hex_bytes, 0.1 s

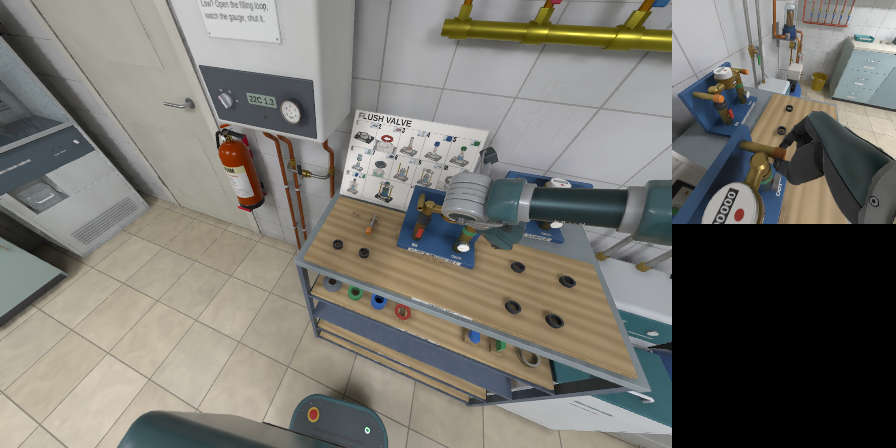R 371 420 353, 22 84 49, 91 0 -41, 5, tips 14 33 124, 15 61 125, 7 45 62, -10 43 56, -22 42 51. Base. Camera 1448, 0 75 66, 100 0 0

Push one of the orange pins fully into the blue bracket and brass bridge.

7F68057FB800800800FFF800800800800800800800800800800800800800800800800800800
